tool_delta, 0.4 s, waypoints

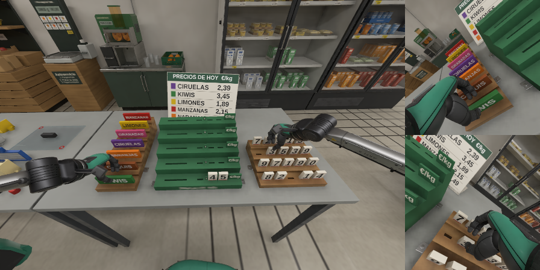R 301 431 419, -3 100 7, 0 -7 100, 21, tips 14 29 124, 23 65 125, 6 65 125, -10 40 66, -22 39 59. L -346 460 293, 1 100 7, 3 7 -100, 27, tips 15 -26 125, 24 -68 125, 6 -68 125, -10 -40 66, -22 -40 60. Base. Head 6 38. Camera 544, 0 67 75, 100 1 0

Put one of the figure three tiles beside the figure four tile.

R491503518500500500501t500501500i500500500m500500500r500500500l500500499 L500500500500500500501t500500500i500500500m500500500r500500500l500500499 B500500500
